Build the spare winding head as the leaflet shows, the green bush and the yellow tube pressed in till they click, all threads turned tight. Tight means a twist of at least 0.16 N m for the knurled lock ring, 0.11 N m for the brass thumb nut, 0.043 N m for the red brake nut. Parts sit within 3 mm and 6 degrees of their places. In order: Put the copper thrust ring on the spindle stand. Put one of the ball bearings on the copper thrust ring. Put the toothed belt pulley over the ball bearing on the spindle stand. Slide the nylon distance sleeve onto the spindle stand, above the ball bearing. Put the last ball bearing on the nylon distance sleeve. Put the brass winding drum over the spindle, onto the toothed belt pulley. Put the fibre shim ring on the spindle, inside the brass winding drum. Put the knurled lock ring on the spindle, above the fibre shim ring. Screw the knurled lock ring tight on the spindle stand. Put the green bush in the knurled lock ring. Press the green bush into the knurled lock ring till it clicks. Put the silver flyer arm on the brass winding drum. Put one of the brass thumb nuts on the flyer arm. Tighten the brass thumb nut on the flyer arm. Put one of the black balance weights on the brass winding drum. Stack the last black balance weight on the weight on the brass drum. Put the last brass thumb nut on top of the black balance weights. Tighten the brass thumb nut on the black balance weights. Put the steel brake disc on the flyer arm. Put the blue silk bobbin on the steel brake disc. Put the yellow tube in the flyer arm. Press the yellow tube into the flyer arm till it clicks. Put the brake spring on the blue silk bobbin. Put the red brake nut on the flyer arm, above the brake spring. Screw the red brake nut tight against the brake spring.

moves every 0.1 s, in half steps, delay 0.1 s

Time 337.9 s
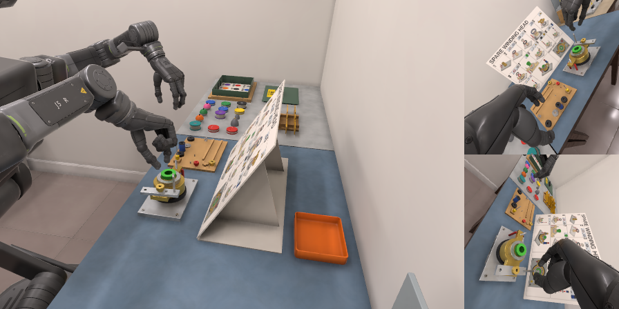C530 R462595408528595484553499585005t516533624i516562624m506543573r490540565l479539559e415551320 L451594496500600500419500558061t515491624i524415626m506415625r490460566l479460559e380573561

R523502494518476531500t499500500i499500500
R519514494513478528500t500505499i500495499m500500498r500501498l500500498
R515520495510482523500t500499500i500501500m500500501r500500501l501500500
R508522497507488515500t501504499i501497499m501500500r500500499l500500499
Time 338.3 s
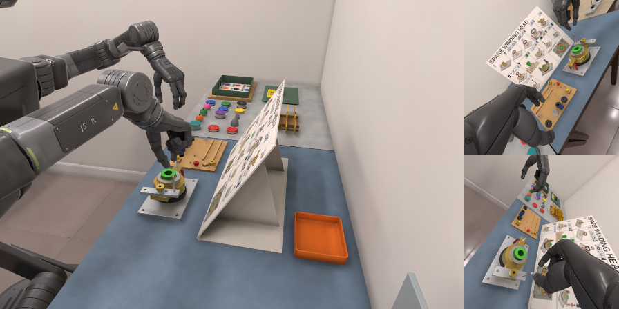C530 R466596408507600499539498592004t515534624i515562625m506544573r490540565l479539559e416558319 L451594496500600500419500558061t515491624i524415626m506415625r490460566l479460559e380573561

R502522498t500496501i500502501m500500501r500500501l500500501
R498514498t500502500i500498500
Rt501506498i501494498m500500498r500500498l500500498
Rt500497501i500501501m500500501r500500501l501500500
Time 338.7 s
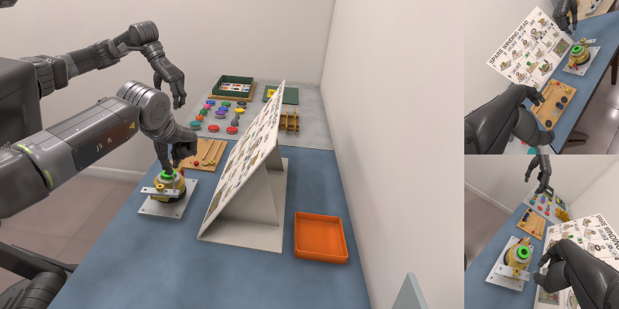C530 R467600408501600502534498594004t515534624i516561625m506544574r490540566l479539559e418562319 L451594496500600500419500558061t515491624i524415626m506415625r490460566l479460559e379573561

Ri499503501m500500501r500500501l500500501
hold
R498502498
R498506498
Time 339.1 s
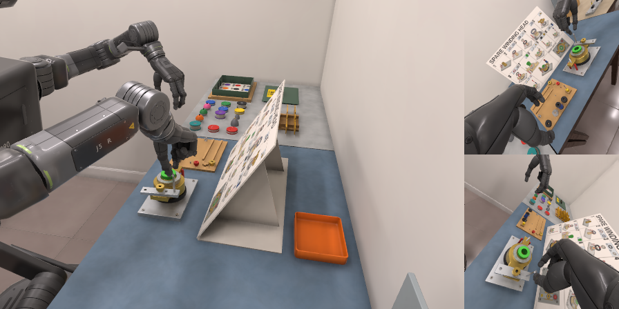C530 R467600408501600502534498594006t515532624i516562625m506544574r490540566l479539560e418562319 L451594496500600500418500558061t515491624i524415626m506415625r490460566l479460559e379573561

R498510498
R500512498
R500514498e500500500
R498514498
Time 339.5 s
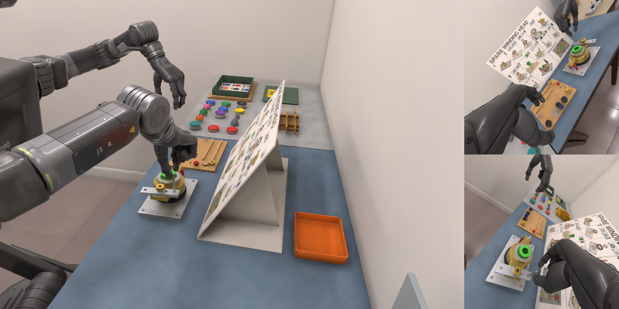C530 R467602408501600502534498594007t515531625i515562625m506544574r490540566l478539560e418563319 L451594496500600500418500558061t515491624i524415626m506415625r490460566l479460559e380573561

R498508498500500500500
hold
hold
hold
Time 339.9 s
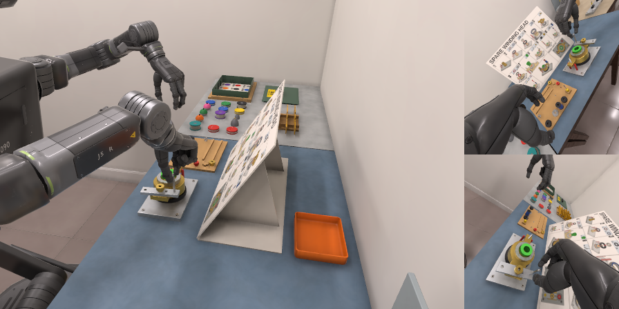C530 R467604408500600502534498594007t515531625i515562625m506544574r490540566l478539560e418563319 L451594496500600500419500558061t515491624i524415626m506415625r490460566l479460559e380573561

Rt500506500i500496501
hold
Rt500503500
Rt500507498i501493498m500500499r500500499l501500499
Rt500501499i501498499m500499500r499500500l501500500
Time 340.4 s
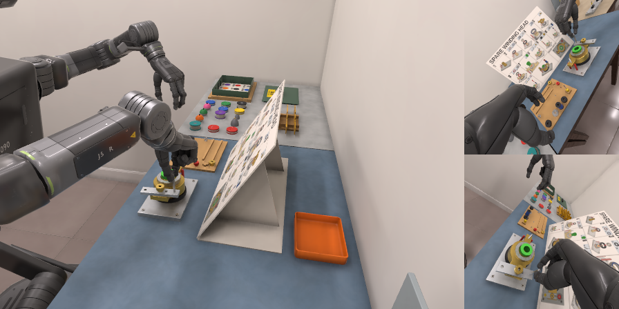C530 R467604408500600502534498594000t515536625i516558626m506544574r490540566l478539560e418563319 L451594496500600500419500558061t515491624i524415626m506415625r490460566l479460559e380573561

Rm500500501r500500501
Rt500499500i500501500m500500501r500500501
Rt500499500
Rt500504499i500495499m500500498r500500498l500500499
Rt500500501i499500500m500500499r500500499l500500499
Rt500502499i500498499
R497498496t501506498i501494498m500500497r500500498l500500498
R497498494r500500497l501500497
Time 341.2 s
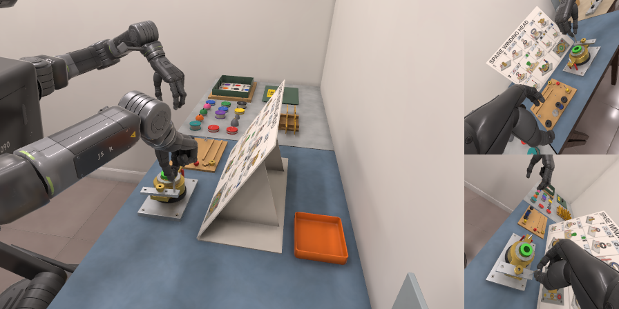C530 R467604408500600502534498594000t515537624i516555625m506544573r490540565l479539559e418563319 L451594496500600500419500558061t515491624i524415626m506415625r490460566l479460559e380573561

Ri501494498m500500497r500500497
Rt500505499i501493498m500500497r500500497l501501497
Rm500500497r500500497
Rt500506498m500500497l500500498
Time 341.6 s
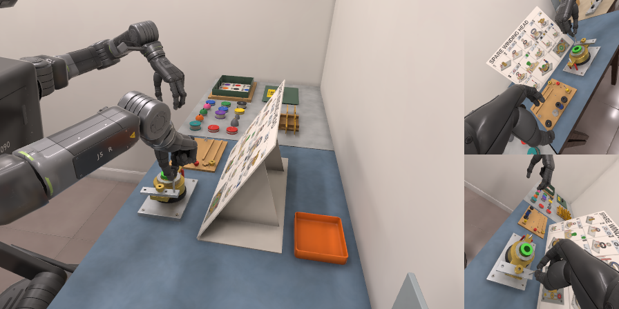C530 R467604407500600502534498594000t515539623i516555625m506544570r490540562l479539556e417563319 L451594496500600500418500558061t515491624i524415626m506415625r490460566l479460559e379573561

Rt500504499i501495498m500500497r500501497l500500498
Rt500503499i500497498m500500497l500501498
Rt500501500i500498499m500500499r500502499l500501499
Ri500498500r500501501l500500501
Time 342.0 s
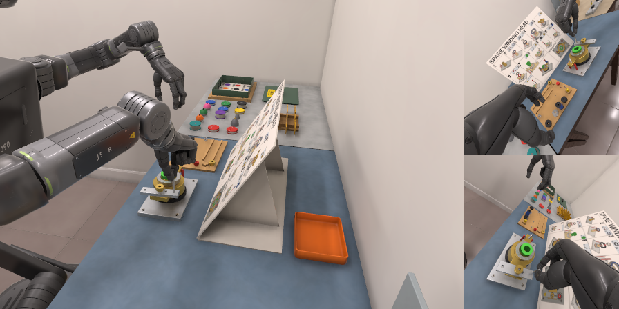C530 R467604407500600502534498594000t515539624i516555625m506544565r490541558l479540553e417563319 L451594496500600500418500558061t515491624i524415626m506415625r490460566l479460559e380573561

Rt500501500i500499500m500500501r500500501
Rt500500499i500499500r500499500l500499500
Rt500499500i500501500
Rt500498500i500502500
Rt500497500i500502499
Rt500497500i499503499
hold
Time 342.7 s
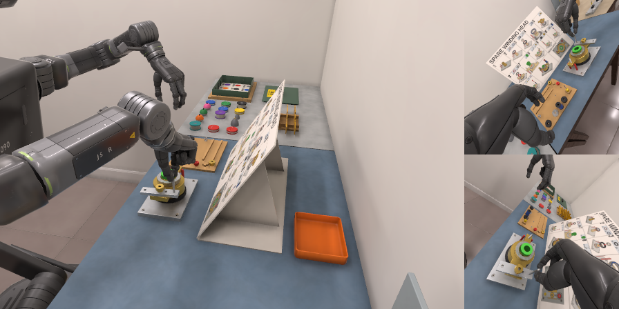C530 R467604407500600502534498594000t515536624i516557625m506544566r490541559l478540553e417563319 L451594496500600500419500558061t515491624i524415626m506415625r490460566l479460559e380573561

Rt500498500m500500502r500500502l501500502
Ri499502501m500499505r500498503l501500503
Rt500498501m500500505r500498503l500499503
Rm500500505r500500502l500499503
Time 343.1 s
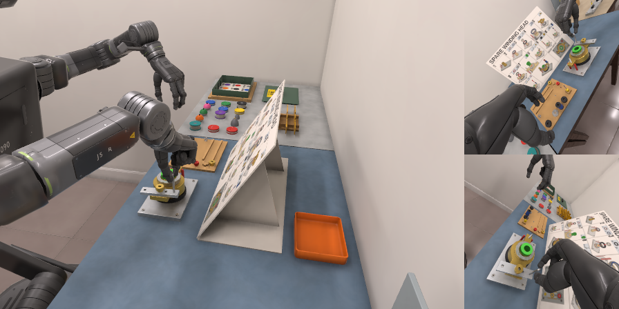C530 R467604407500600502534498594003t515534624i516560625m507544569r491540560l479539555e417563319 L451594496500600500419500558061t515491624i524415626m506415625r490460566l479460559e380573561

Rt500499500m500500502r500500502l500500502
Rm500500502r500500502
R498496498i500501500r500500502l500500502
R498490498
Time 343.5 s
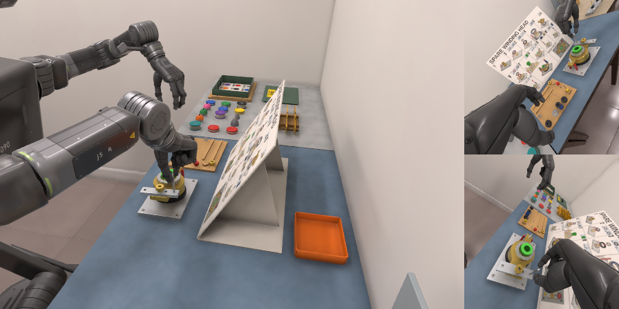C530 R467604407500600502534498594005t515532624i515561626m507543573r491539564l479539558e417563319 L451594496500600500419500558061t515491624i524415626m506415625r490460566l479460559e380573561

R498484498r499501501
R500482498r499501501
R500484498r500501501
R498484498
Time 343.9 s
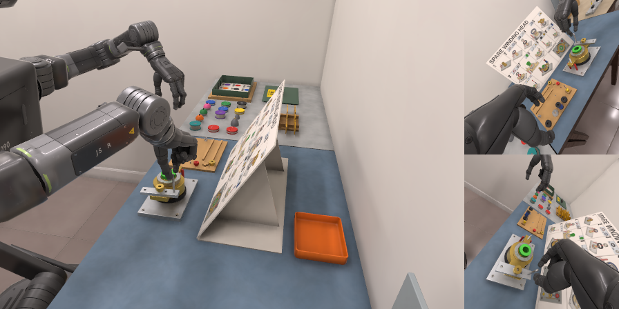C530 R467602407500600502534498594005t515532624i515562626m507544574r490540565l478539559e417562319 L451594496500600500419500558061t515491624i524415626m506415625r490460566l479460559e380573561

R498486498r500500501
hold
hold
hold
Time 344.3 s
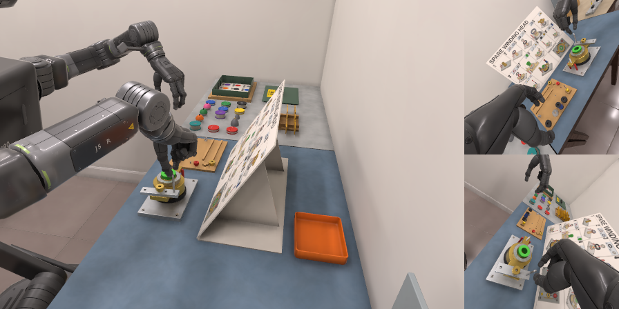C530 R467600407500600502534498594005t515532624i515562626m507544574r490540566l478539559e417561319 L451594496500600500419500558061t515491624i524415626m506415625r490460566l479460559e380573561

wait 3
R498504500
R498510500
R496512501
R496512501
R498512500
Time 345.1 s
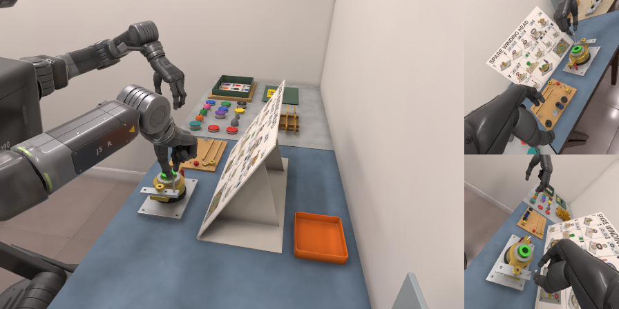C530 R467602407500600502534498594005t515532624i515562626m507544574r490540566l478539559e418562319 L451594496500600500419500558061t515491624i524415626m506415625r490460566l479460559e380573561

R498512500
R498506500
hold
hold
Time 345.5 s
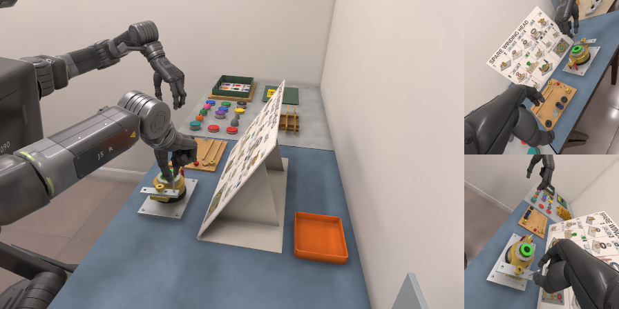C530 R467604408500600502534498594005t515532624i515562626m507544574r490540566l478539559e418563319 L451594496500600500419500558061t515491624i524415626m506415625r490460566l479460559e380573561

R498498498t500502500i500497500
Rt500504500i500495500
hold
Rt500501500
Rt501505499i501494498m500500499r500500498l501501499
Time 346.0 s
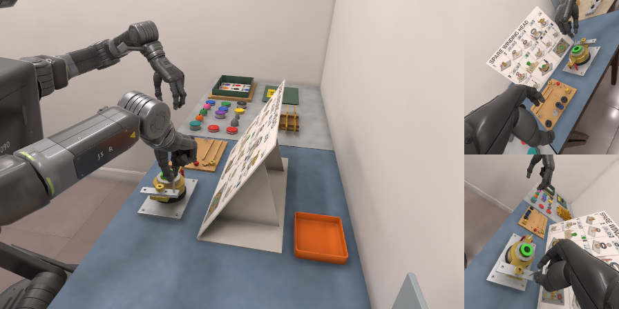C530 R467604408500600502534498594000t515535624i516558626m507544574r490540566l478539559e418563319 L451594496500600500419500558061t515491624i524415626m506415625r490460566l479460559e380573561

Rt500499500i500499500m499500500r500501500l501500500
Rt501503499i501496499m500500499r500500499
Rt501507498i501493498m500500497r500500497l500500498
hold
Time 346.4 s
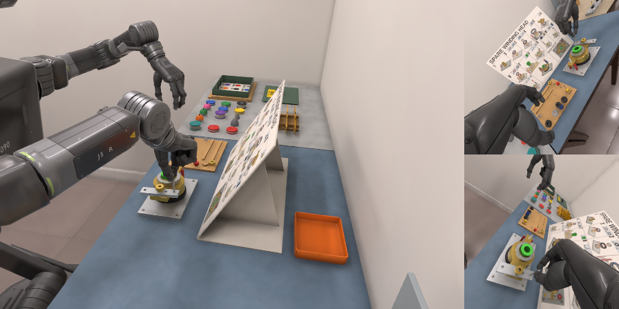C530 R467604408500600502534498594000t515537624i517554625m506544573r490540565l479539559e418563319 L451594496500600500419500558061t515491624i524415626m506415625r490460566l479460559e380573561

Rt500505498i501495498m500500497r500500497l501500497
Rm500500497r500500497l501501498
Rt500505499m500500497l501501498
Rt500502500i500499500m500500497r500501498l500501498
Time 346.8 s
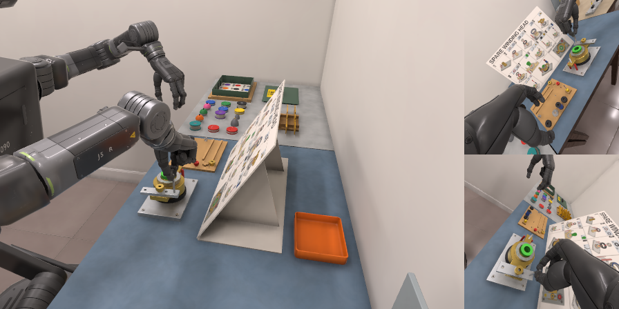C530 R467604408500600502534498594000t515538623i517553624m506544569r490540561l479540555e418563319 L451594496500600500419500558061t515491624i524415626m506415625r490460566l479460559e380573561

R499498496
hold
R499498494t501503499i500497499m500500501l500500501
hold
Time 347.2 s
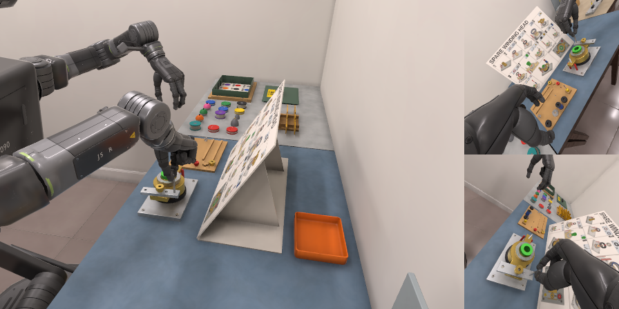C530 R467604407500600502534498594000t515538624i517554625m506544567r490541560l479540554e418563319 L451594496500600500419500558061t515491624i524415626m506415625r490460566l479460559e380573561

Rr500500501
Rt500501500
Ri500498499m500500501
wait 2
Rt500501500i500499500
R498498498t500499500i500501500m500500499
Rt500498500
Rt500497500i500502500
Rt500497500i500502500
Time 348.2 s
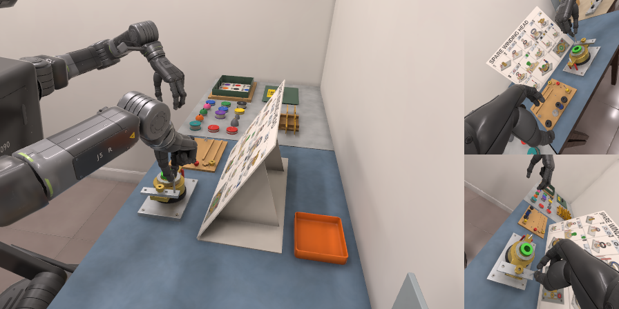C530 R467604407500600502534498594000t515536624i516555625m506544568r490541561l479540555e417563319 L451594496500600500419500558061t515491624i524415626m506415625r490460566l479460559e380573561

Ri499503500
R498498498i499503500
Rt500499500i499504500m500500502r500500502l500500502
Rt500499500m500499504
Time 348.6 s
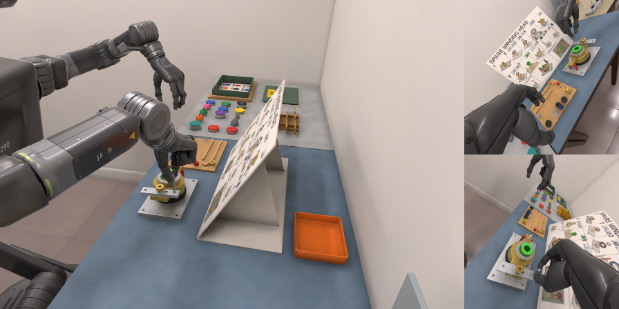C530 R467604407500600502534498594002t515534624i516558625m507544568r490541561l479540555e417563319 L451594496500600500419500558061t515491624i524415626m506415625r490460566l479460559e380573561

Rt500499500r500500503
Rt500499500m500499503l500500502
Rm500500502r500500502
Rm500501502r500500502
Rl500499501
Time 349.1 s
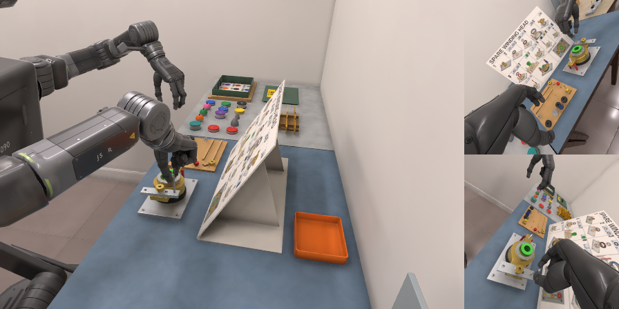C530 R467604407500600502534498594004t515533624i515561625m507543573r490541565l478540558e417563319 L451594496500600500419500558061t515491624i524415626m506415625r490460566l479460559e380573561

Rr500499501
R498494498
R498490498l501500501
R498484498
R498484498
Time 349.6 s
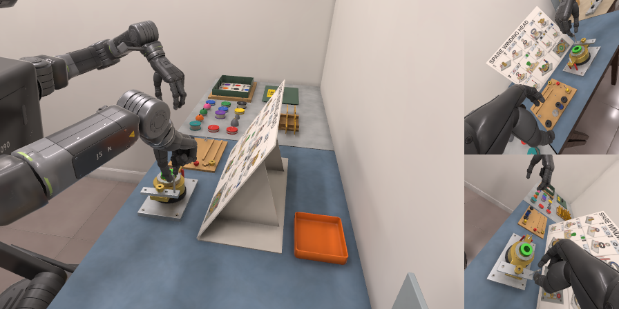C530 R467603407500600502534498594005t515533624i515561625m507544574r490540566l479539560e417563319 L451594496500600500418500558061t515491624i524415626m506415625r490460566l479460559e380573561

R498482498
R498484498
R500488498
hold
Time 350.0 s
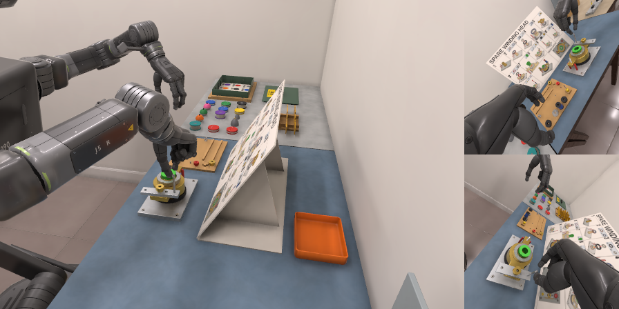C530 R467600407501600502534498594005t515533624i515561625m507544574r490540566l479539560e417562319 L451594496500600500418500558061t515491624i524415626m506415625r490460566l479460559e380573561

R498496500
hold
hold
hold
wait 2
